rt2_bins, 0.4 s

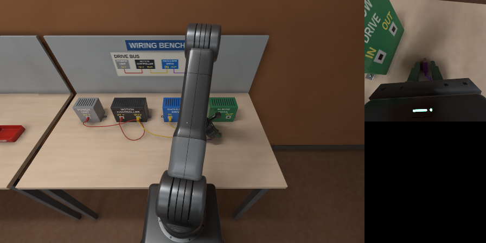R 500 -203 20, 20 -62 -76, -95 -30 0, 28. Base. Head 0 48. Camera -89 -1 777, 67 0 -74, 0 -100 0

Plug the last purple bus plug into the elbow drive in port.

0 129 126 128 128 128 128 191 128 128 128 128 128
